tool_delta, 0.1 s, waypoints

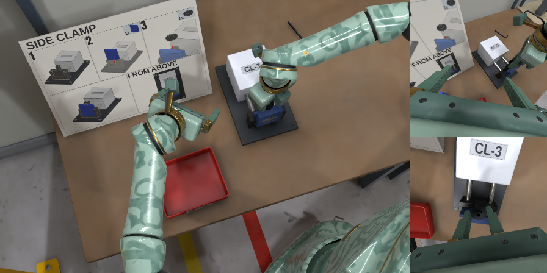R 153 1155 465, 0 100 0, 78 0 63, 32. L -33 1046 419, 32 70 64, 89 0 -45, 110. Base. Camera 1273, 0 95 31, 100 0 0

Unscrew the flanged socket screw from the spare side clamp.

R501500499499501537510 L499499501498500500500 B500500500
